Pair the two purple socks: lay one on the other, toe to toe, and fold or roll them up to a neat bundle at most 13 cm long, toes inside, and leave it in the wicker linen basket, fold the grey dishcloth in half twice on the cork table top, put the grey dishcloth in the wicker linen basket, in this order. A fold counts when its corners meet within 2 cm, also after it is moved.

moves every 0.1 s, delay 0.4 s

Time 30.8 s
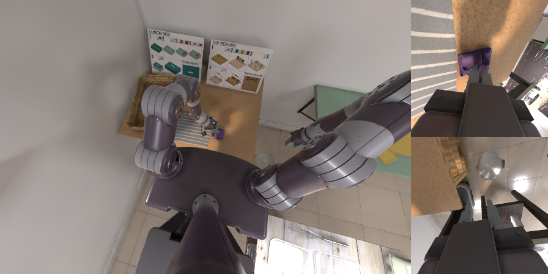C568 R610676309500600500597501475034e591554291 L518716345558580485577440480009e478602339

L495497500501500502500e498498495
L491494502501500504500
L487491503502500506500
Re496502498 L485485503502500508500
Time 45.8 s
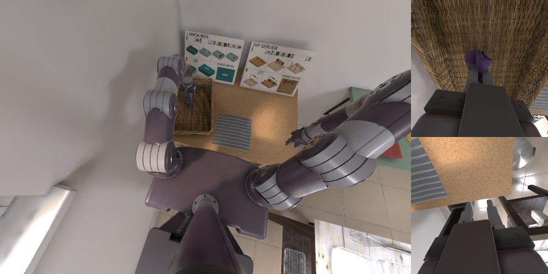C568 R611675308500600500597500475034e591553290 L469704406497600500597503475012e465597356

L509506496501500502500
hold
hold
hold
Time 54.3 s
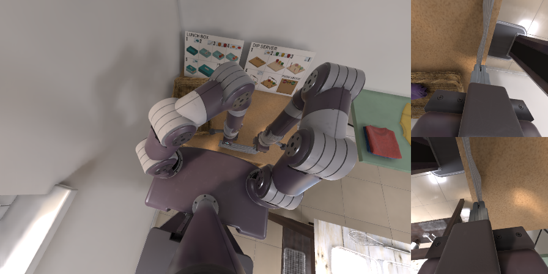C568 R569691308500600500524500597002e569564308 L527691319500600500477500403002e512566310

hold
hold
hold
hold
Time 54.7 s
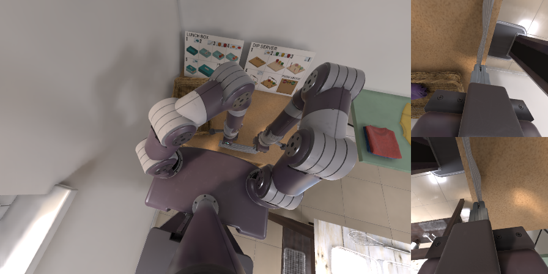C568 R569691308500600500524500597002e569564308 L527691319500600500477500403002e512566310

hold
hold
hold
hold
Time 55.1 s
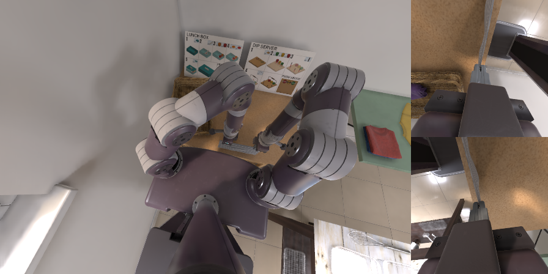C568 R569691308500600500524500597002e569564308 L527691319500600500477500403002e512566310

hold
hold
hold
hold
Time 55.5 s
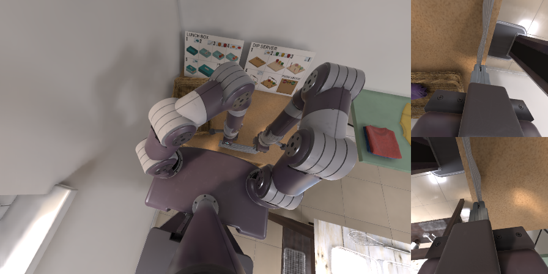C568 R569691308500600500524500597002e569564308 L527691319500600500477500403002e512566310

hold
hold
hold
hold
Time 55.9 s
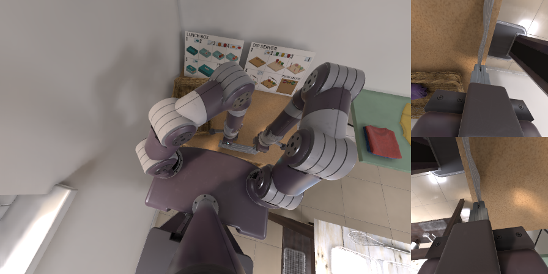C568 R569691308500600500524500597002e569564308 L527691319500600500477500403002e512566310

hold
R501505506 L500505506
R503513514 L503513514
R504519522 L505520521
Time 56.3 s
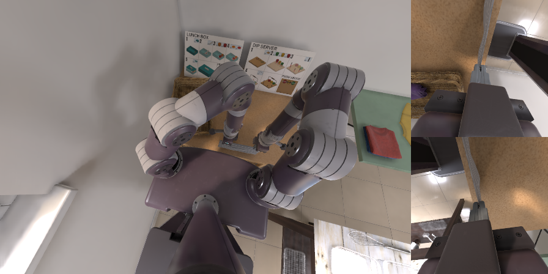C568 R569691308500600500524500597002e569564308 L527691319500600500477500403002e512566310

R505523526 L506523526
R506525528 L506525528
R507526528 L506526528
R507525528 L506526528
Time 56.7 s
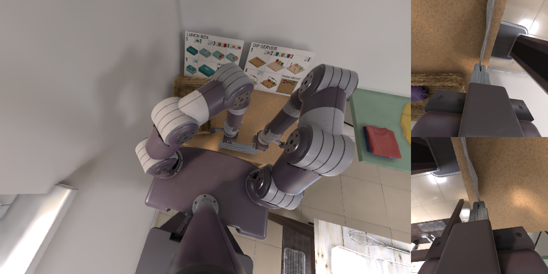C568 R570695313500600499524501597002e569567311 L528695323500600500477500403002e512569313

R506524528 L506525528
R506524528 L506525528
R505523526 L506523527
R504518521 L504518522
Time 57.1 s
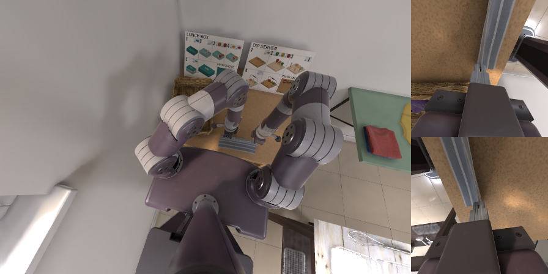C568 R573707325500600499524501597002e571579317 L531706335500600499477499403002e514581321

R503512516 L503513516
R501506508 L502507508
R500501502 L500502502
hold
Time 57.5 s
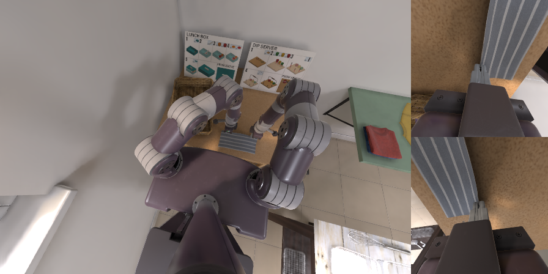C568 R576717337500600499524501597002e571591323 L534717347500600500477500403002e514595328

hold
hold
R499499501500500500532 L499499501500500500532
R500499502 L500499502
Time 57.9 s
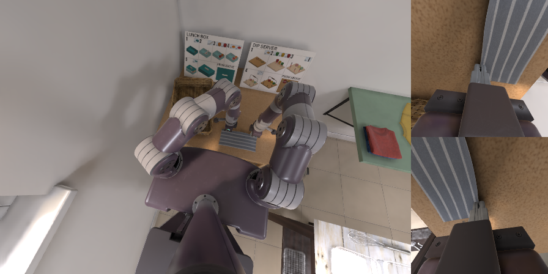C568 R577720340500600500524500597002e571595324 L535720350500600500477500403002e513600330

R501498505 L501498505
R501496508 L501496509
R501492510 L502492511
R502487510 L502487510
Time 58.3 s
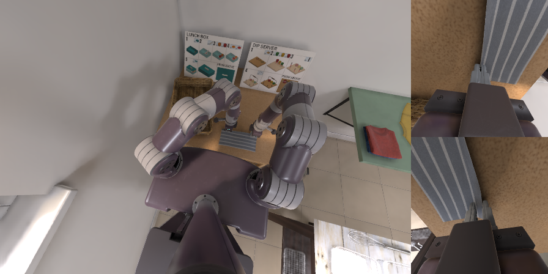C568 R577720341500600500524500597031e571595324 L535720351500600500477500403002e513600330

R501479506 L500479505
R501474500 L499474500500499500500
R508477489500505500500 L498482497500491500500
R517483480500510500500 L497492494500481500500
